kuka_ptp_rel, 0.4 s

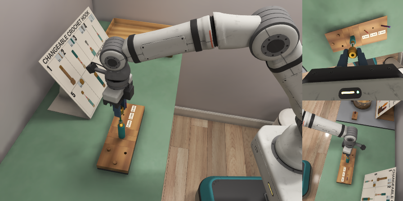R joints 7 37 74 0 69 -166, 685 -72 985, -1 0 -100, -35 -94 0, 24. Torso joints 443. Camera 620 448 1590, -5 -68 -73, -100 1 5

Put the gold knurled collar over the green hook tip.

PTP_REL {A1 -0.45, A2 -0.96, A3 7.40, A4 -1.36, A5 -10.69, A6 1.12}
GRIP(0.0)
